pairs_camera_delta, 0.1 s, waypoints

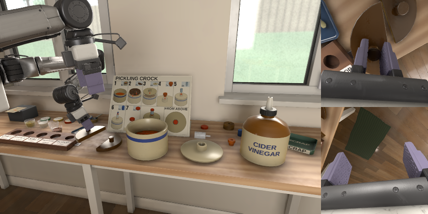R -187 -60 526, 11 92 38, 53 27 -81, 94. L -329 84 893, 34 79 51, 57 26 -78, 23. Base. Camera 466, -3 -94 -33

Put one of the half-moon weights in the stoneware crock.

R: position x=+0 y=-1 z=+0 | L: position x=+5 y=-27 z=-1 rotation rx=+0.2 ry=+4.9 rz=+1.6 grip=-23
